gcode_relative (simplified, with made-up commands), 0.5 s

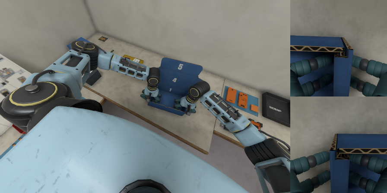R 409 -81 -4, -9 -1 -100, -19 98 1, 24, tips 19 -20 109, 19 20 110, -19 21 108, -19 -20 110. L 373 134 -2, -11 -3 -99, -19 98 -1, 19, tips 19 18 109, 19 -18 109, -19 -18 109, -19 18 109. Base. Head 29 63. Camera 103 30 602, 40 22 -89, 48 -88 0

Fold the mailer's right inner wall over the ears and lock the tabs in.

T1 G91 G1 X0.5 Y0.1 Z21.1 A0.0 B0.0 C0.0 S27.2
T1 M100 (thumb) 0.0 -1.9 0.1
T1 M100 (index) 0.0 1.9 -0.4
T1 M100 (middle) 0.0 2.2 1.7
T1 M100 (ring) 0.0 -0.9 0.1
T2 G91 G1 X1.3 Y0.8 Z16.1 A0.0 B0.0 C0.0 S26.5
T2 M100 (thumb) 0.0 2.7 0.0
T2 M100 (index) 0.0 -2.6 0.0
T2 M100 (middle) 0.0 -4.2 -0.5
T2 M100 (ring) 0.0 2.8 0.2
